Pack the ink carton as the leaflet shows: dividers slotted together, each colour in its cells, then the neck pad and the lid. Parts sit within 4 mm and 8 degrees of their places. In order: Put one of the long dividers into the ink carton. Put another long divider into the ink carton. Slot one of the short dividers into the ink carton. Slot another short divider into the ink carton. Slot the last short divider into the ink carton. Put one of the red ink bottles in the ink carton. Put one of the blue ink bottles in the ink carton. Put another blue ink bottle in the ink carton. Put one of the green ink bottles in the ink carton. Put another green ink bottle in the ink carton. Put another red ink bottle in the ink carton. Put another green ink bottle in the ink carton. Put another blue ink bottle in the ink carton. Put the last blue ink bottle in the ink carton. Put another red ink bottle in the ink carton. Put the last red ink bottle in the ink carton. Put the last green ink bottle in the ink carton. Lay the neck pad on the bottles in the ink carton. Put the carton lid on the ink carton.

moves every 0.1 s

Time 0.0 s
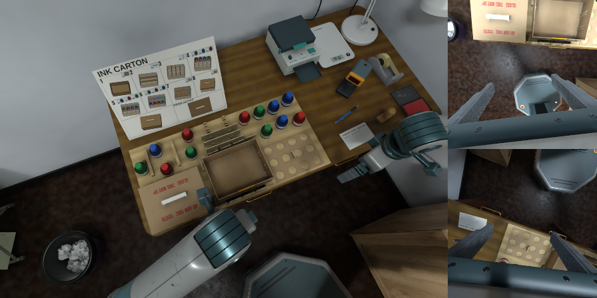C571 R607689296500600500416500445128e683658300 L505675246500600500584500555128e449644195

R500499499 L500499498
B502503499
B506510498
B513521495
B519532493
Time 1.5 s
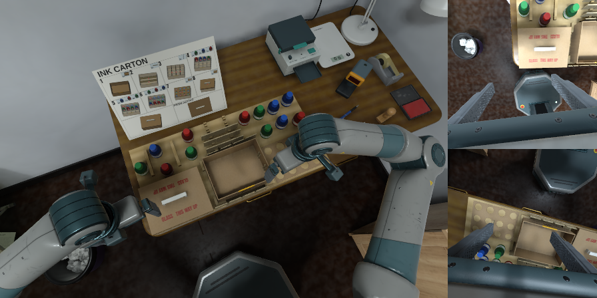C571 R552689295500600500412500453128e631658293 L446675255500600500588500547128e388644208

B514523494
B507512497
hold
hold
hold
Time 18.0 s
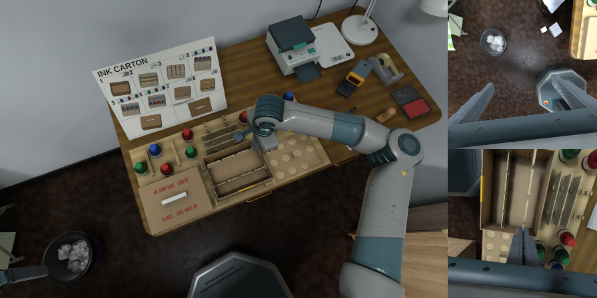C571 R535714320500600500463500593002e616657297 L382675220500600500589500546128e359635144

hold
hold
hold
R500504499499500503500
R500508499498500505500
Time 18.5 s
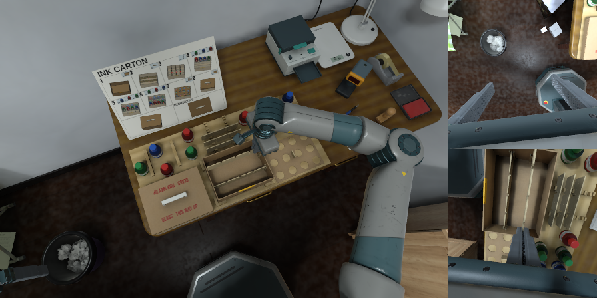C571 R534714319500600499464501593002e616657297 L382675221500600500589500546128e359635144

R500510499498500505500
R501509499
R502507500500500502500
R503505500
R503503500501500499500
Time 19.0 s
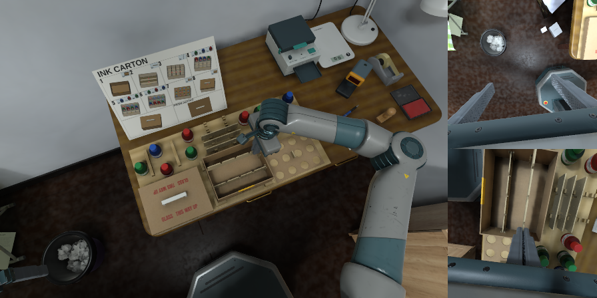C571 R535718319495600498464500593002e619659295 L381675221500600500589500546128e359635144

R501502499502500497500
R500503499502500495500
R499505499502500495500
R499511499
R499517499
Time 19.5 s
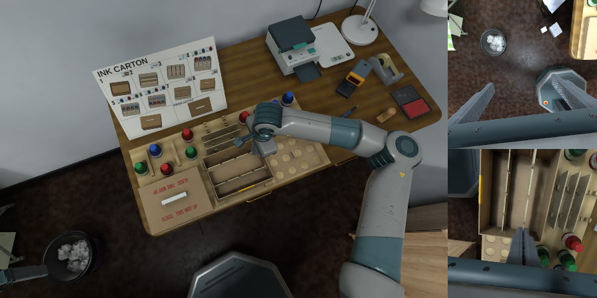C571 R535720319500600500464500593002e616660296 L381675221500600500589500546128e359635144

R500524499
R501527499
R501528499
R500525499
R500520499
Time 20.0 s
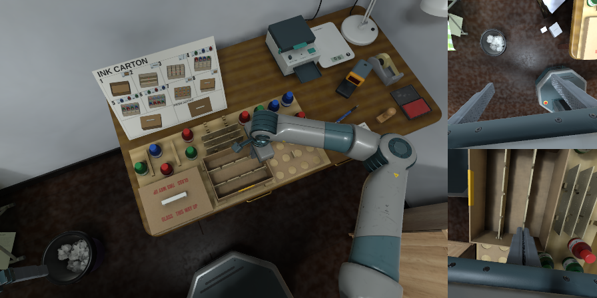C571 R535731319501600500464500593002e616665296 L382675221500600500589500546128e359635144

R500514499
R501508499
R501503499500500500514
R501501499500500500508
hold
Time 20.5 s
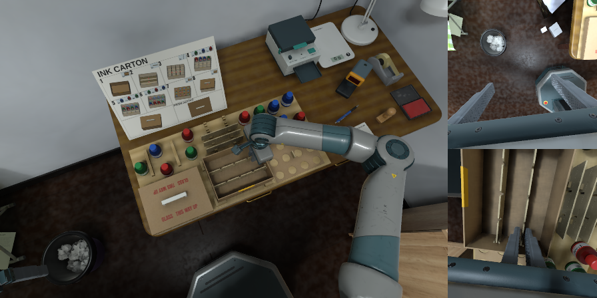C571 R535735319500600500464500593010e616667295 L382675221500600500589500546128e359635144

hold
R500499500
hold
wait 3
R501487499e498492502
R500474500
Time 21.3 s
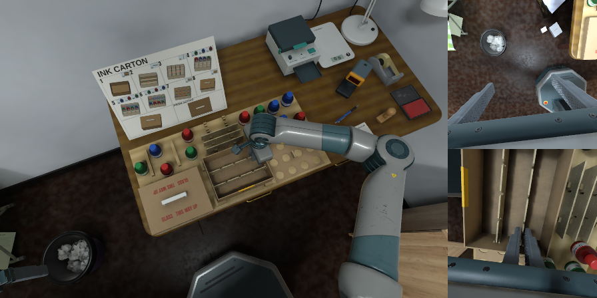C571 R535734319501600500464500593010e616666296 L382675221500600500589500546128e359635144

R495461502
R487458506500500500504
R472466514
R459478523
R450491528
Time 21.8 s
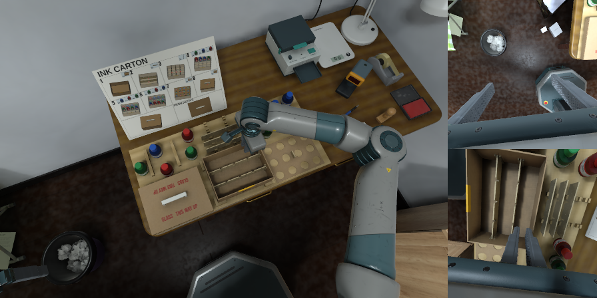C571 R525720324501600499464501593014e608660300 L382675221500600500589500547128e359635144

R448498529
R455502524
R466503518501500501503
R481502510
R492501505501500501497
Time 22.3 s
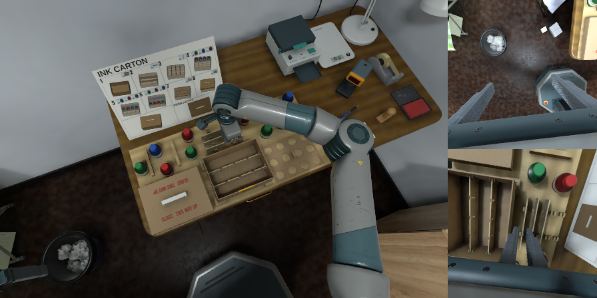C571 R509721333501600499464501593017e589661305 L381675221500600500589500546128e359635144

hold
R500499500
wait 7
R502499500
hold
hold
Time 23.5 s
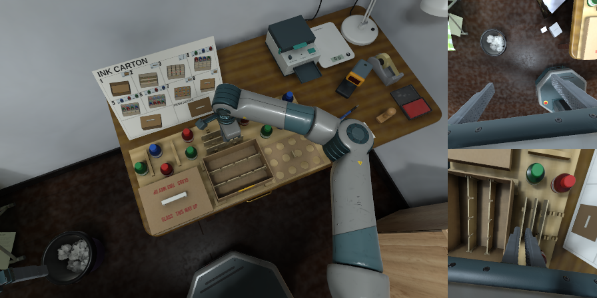C571 R509721333500600500464500593012e589661305 L381675221500600500589500546128e359635144

hold
hold
R500505499
R500512499
R500524499
R501532499
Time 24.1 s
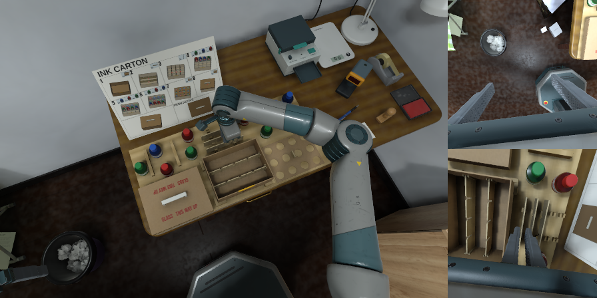C571 R509725333500600500464500593012e589663305 L381675221500600500589500546128e359635144

R501533499
R501528499
R501521499
R501515499
R501509499
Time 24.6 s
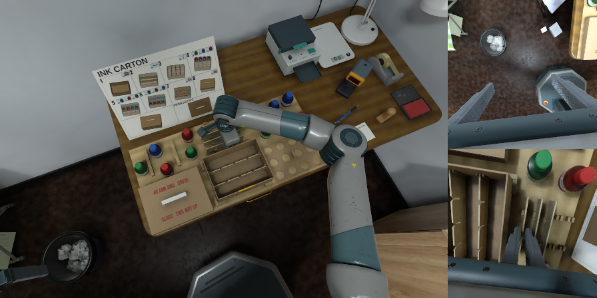C571 R509736333500600500464500593012e589668304 L381675221500600500589500546128e359635144

hold
hold
R501499500500499500488
hold
hold
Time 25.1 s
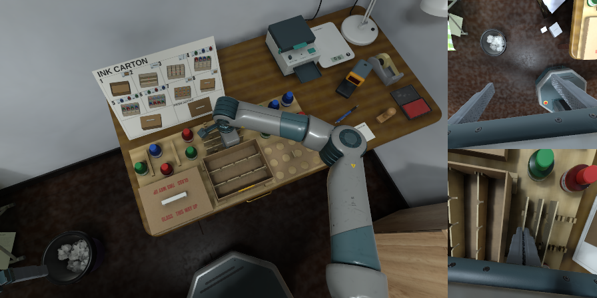C571 R509737333500600500463500593002e589669304 L381675221500600500589500546128e359635144

hold
R500497499
R500486499
R500472499
R501458499500501500500e500478503
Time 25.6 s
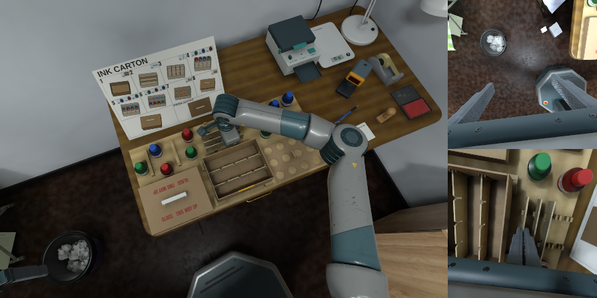C571 R509732333500600500463500593002e588667304 L381675221500600500589500546128e359635144

R502451498500503500500
R503453495500508500500
R504460491500513500500
R505472488500518500500
R506480486500521500500
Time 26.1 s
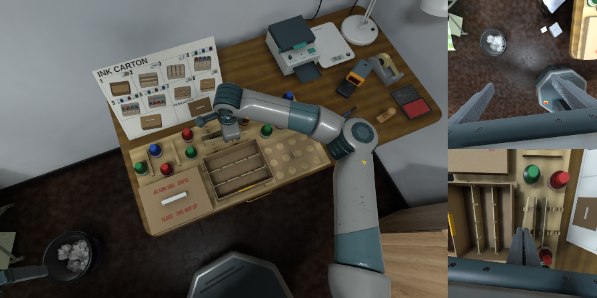C571 R510715330500600500479500598002e590658305 L381675221500600500589500546128e359635144

R507488486500523500500
R507492486500523500500
R506495485499523500500
R506497485499524500500
R506499485499524500500
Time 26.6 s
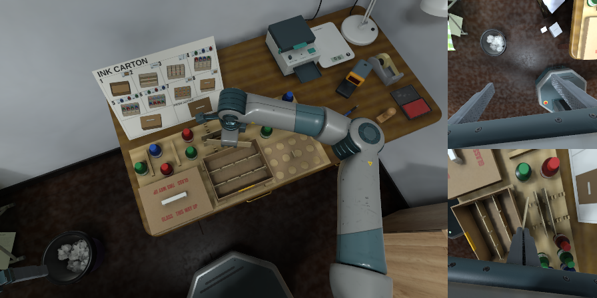C571 R512713325500600500513500599002e593658304 L381675221500600500589500546128e359635144

R507499485500524500500
R507500485500523500500
R507500485500523500500
R506501485499523500500
R506501485499523500500
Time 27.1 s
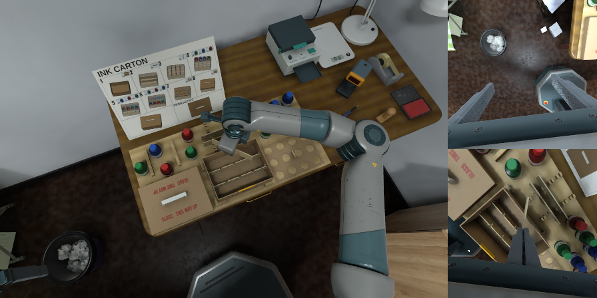C571 R514713318500600500546500589002e597659303 L381675221500600500589500546128e359635144

R506501485500523500500
R507501485500523500500
R507501485500523500500
R506501485500524500500e505498499
R506502485500524500500e504498499
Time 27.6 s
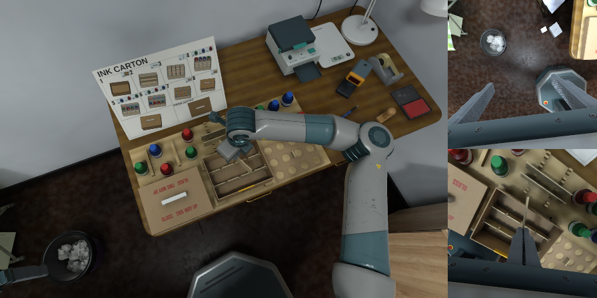C571 R517714312500600500574500568002e600659302 L381675221500600500589500546128e359635144

R506502485500524500500e506500498
R507502485499523500500
R507502486499522500500
R506502488500519500500
R504502491500514500500
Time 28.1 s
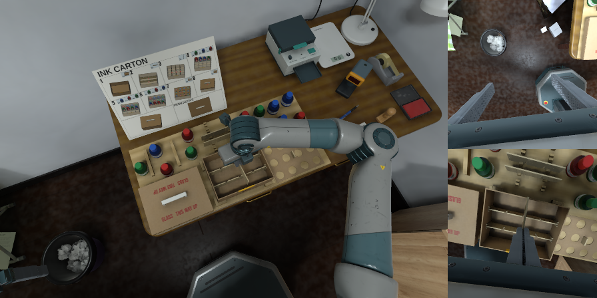C571 R519715307500600500591500541002e603660301 L381675221500600500589500546128e359635143

R502501494500509500500
hold
R501499498
hold
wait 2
R501501500504500501500
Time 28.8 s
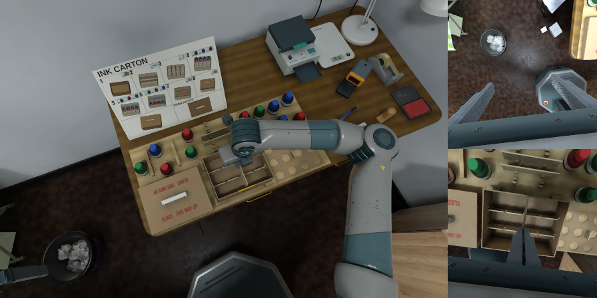C571 R519715306500600500593500536002e603660301 L381675221500600500589500546128e359635143

R501503499508499503500
R501505499
R501506499505500502500
R501506498
R502506497500500500500
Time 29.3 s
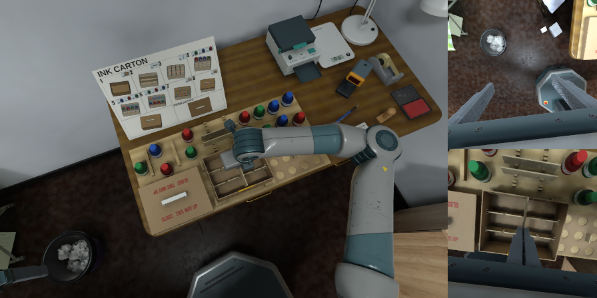C571 R519718306497600507593500536002e605661300 L382675221500600500589500546128e359635143

R501504497498500499500
R501504499495500498500
R500505500494500498500
R500508501494500498500
R500514501
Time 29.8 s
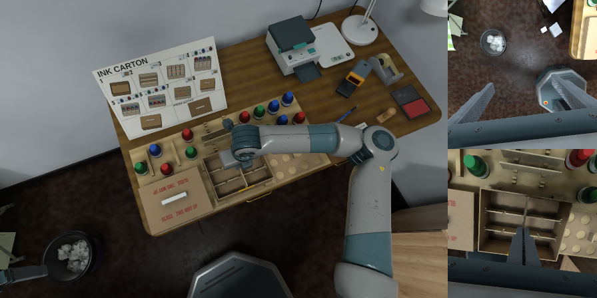C571 R520720305500600501593500536002e604662301 L381675221500600500589500546128e359635143

R501519501
R501524500
R501527500
R500527500
R501526499
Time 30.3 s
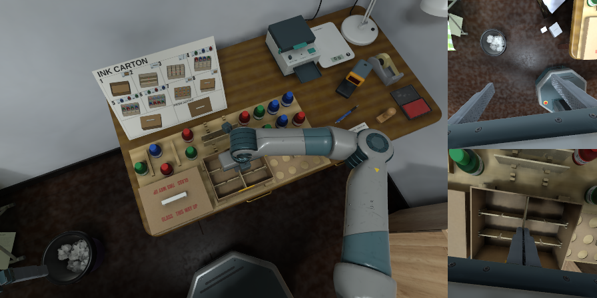C571 R519730306500600500593500536002e604668300 L381675221500600500589500546128e359635143

R501520499
R501515499
hold
R500503500500500500515
R500500500500500500508
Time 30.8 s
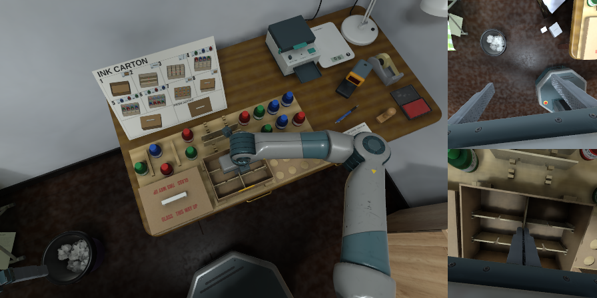C571 R520736306500600500593500536003e604671299 L381675221500600500589500546128e359635143

hold
hold
hold
hold
R501486499
R500473501500498500500
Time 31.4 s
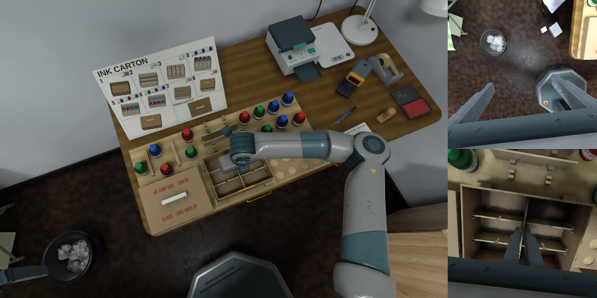C571 R519735306500600500593500536010e604670299 L381675221500600500589500546128e359635143

R499463505500493500500e495479506
R497463509500487500500
R495470512500483500500
R494477514500480500500
R494485516500478500500
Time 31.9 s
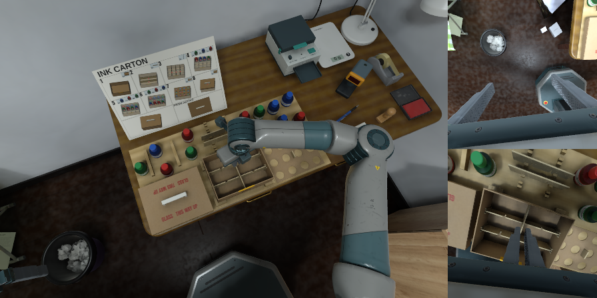C571 R518722310500600500584500555010e602663302 L381675221500600500589500546128e359636144

R494490517500477500500
R494494517500476500500
R494496517500476500500
R494498517500476500500
R494498517501477500500
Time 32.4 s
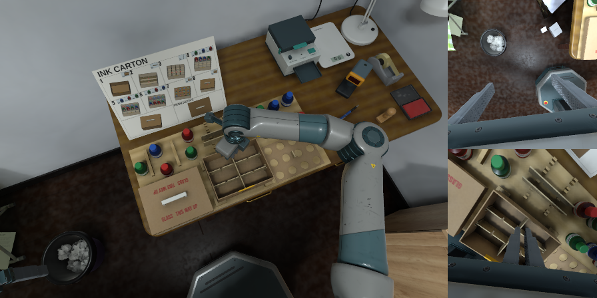C571 R515720318501600499559500580010e598661303 L381675221500600500589500546128e359636144

R494499517501477500500
R494499517501477501505
R494499518500476501500
R494499518500476500500
R493499517500476500497
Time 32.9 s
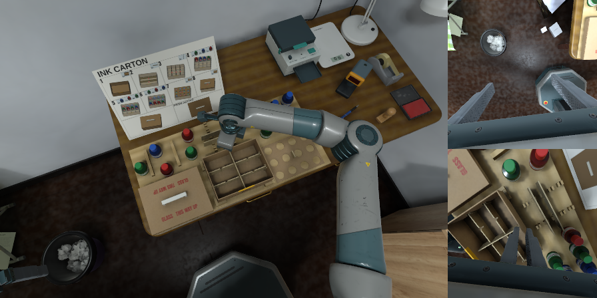C571 R512720326500600499528500596013e594661304 L381675221500600500589500546128e359636144

R493499517501476500500
R494499517501477501500
R494500517501477500500
R494501517500477500500
R493501517500476500500
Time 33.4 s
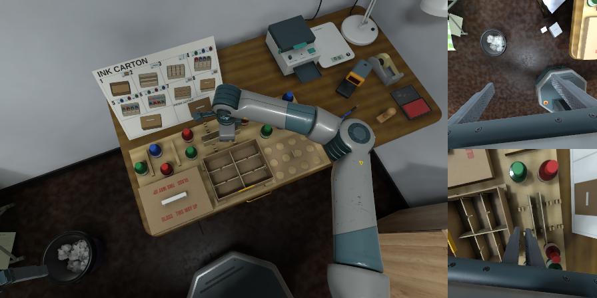C571 R509720332501600500498500600012e589660305 L381675221500600500589500546128e359636144

R494502517500476500500
R494502516500477501500
R496502514501481500500
R497501511501485500500
R498500506
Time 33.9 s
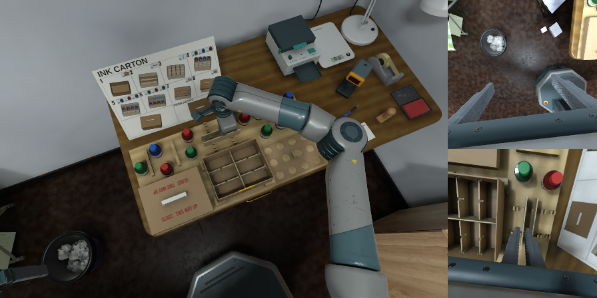C571 R506721339501600500467500594012e584660306 L381675221500600500589500546128e359636144

hold
hold
hold
R501505500500500501500
R501512500
R501524500
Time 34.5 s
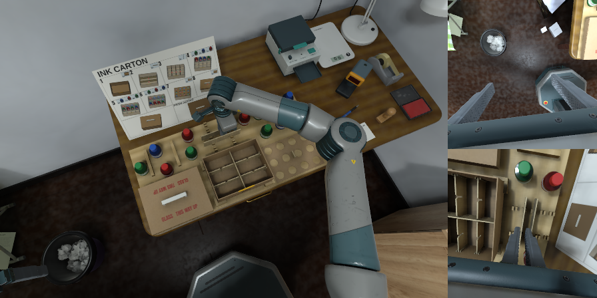C571 R506722340500600500464500593012e584661306 L381675220500600500589500546128e359636144

R501532499
R501533499
R501528499
R501520500
R501515499
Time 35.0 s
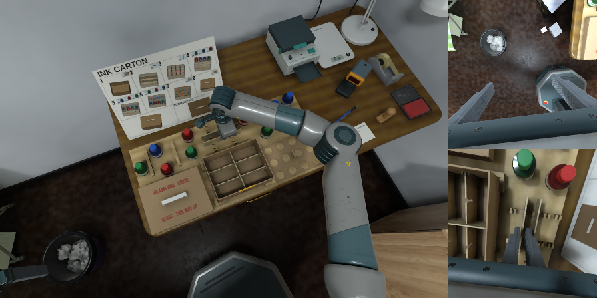C571 R506735340500600500464500593012e584667305 L381675221500600500589500546128e359636144

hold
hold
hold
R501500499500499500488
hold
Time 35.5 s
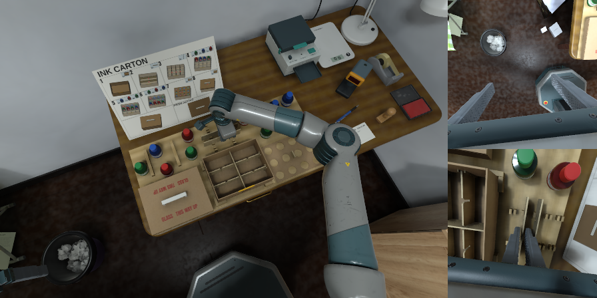C571 R506737340500600500464500593008e584668305 L381675221500600500589500546128e359636144

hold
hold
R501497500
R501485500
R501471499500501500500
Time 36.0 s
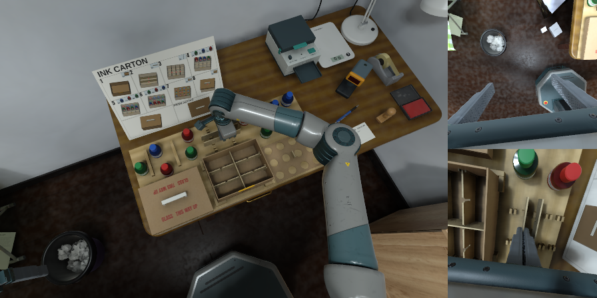C571 R506736340500600500463500593002e584667305 L381675221500600500589500546128e359636144

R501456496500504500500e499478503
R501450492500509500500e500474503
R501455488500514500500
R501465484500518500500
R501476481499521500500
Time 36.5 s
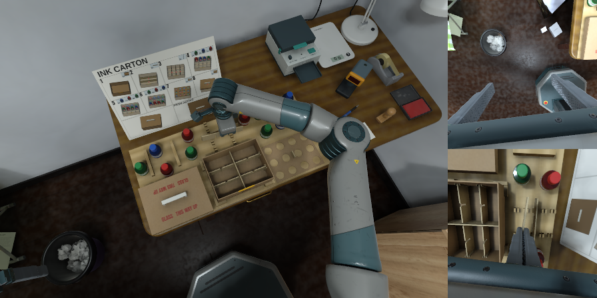C571 R506719337500600500476500597002e586658305 L381675220500600500589500546128e359635144

R501482480499523500500
R502488479499524500500
R502492478500524500500
R502496478500524500500
R501498478500524500500
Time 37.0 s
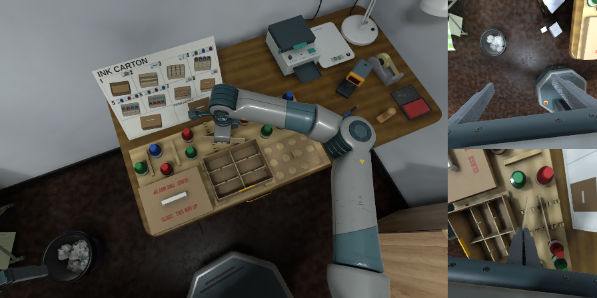C571 R506714328500600501511499599002e588657305 L381675221500600500589500546128e359635144

R501499478499525500500
R501499478499525500500
R502499478499525500500
R502500478500524500500
R502500478500524500500
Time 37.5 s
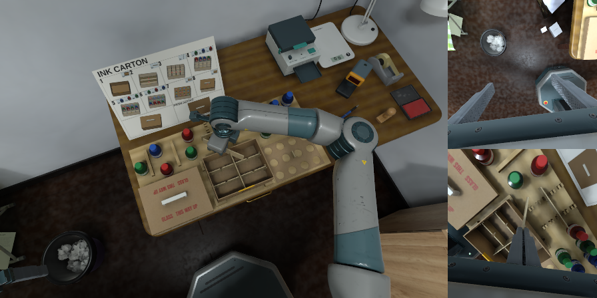C571 R507714319500600500546500589002e590658305 L381675221500600500589500546128e359635144

R502500478500524500500
R502500479500525500500
R501501479500525500500
R501501478499525500500
R501501478499524500500
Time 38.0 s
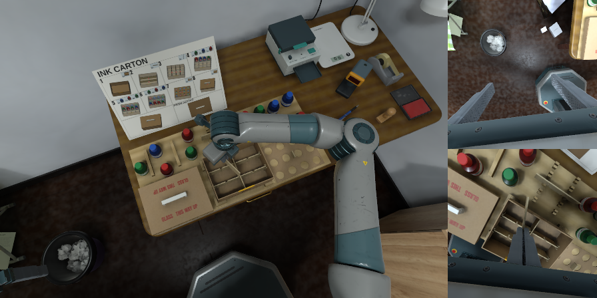C571 R507714310500600500574500567002e591659305 L381675221500600500589500546128e359635144

R502501478499524500500
R502502479500524500500
R502502482500520500500
R501501486500516500500
R501500492
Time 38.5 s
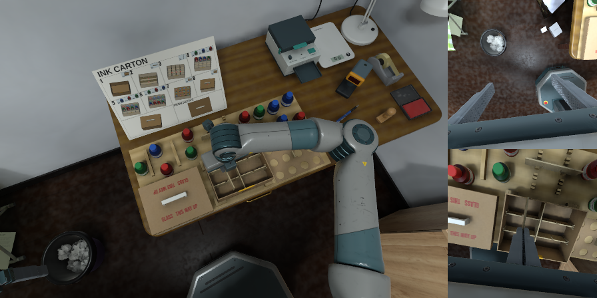C571 R507715302500600500592500540002e591660304 L381675221500600500589500546128e359635144

hold
hold
R501499499
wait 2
R500501499504501502500
R500503499507501503500e505500499
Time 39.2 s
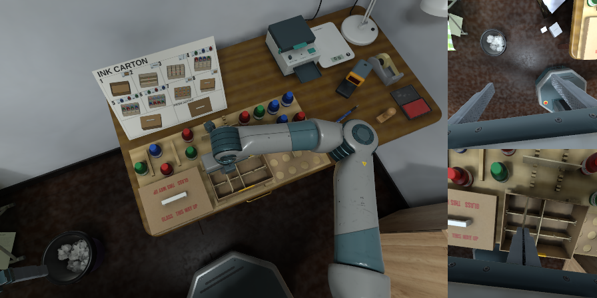C571 R507715301499600502593500536002e591661304 L381675221500600500589500546128e359635144

R500506499507501503500
R501507499
R502507497
R502506497
R502504497498500499500
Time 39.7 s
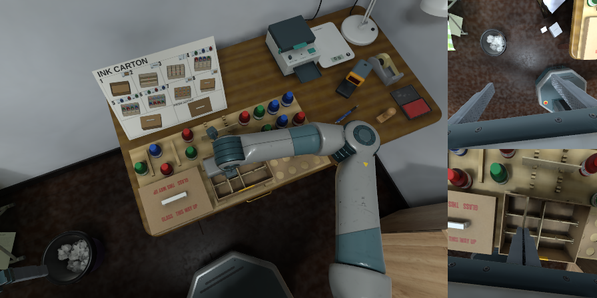C571 R507718301497600507593500536002e593661304 L381675221500600500589500546128e359635144

R501504499496500498500
R500505500494500498500
R500508501494500498500
R500514501
R501519501
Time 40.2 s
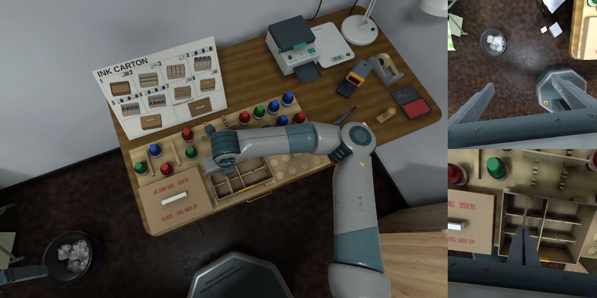C571 R507722301500600500593500536002e591663304 L381675221500600500589500546128e359635144

R501524501
R501527500
R501527500
R501526499
R501520499
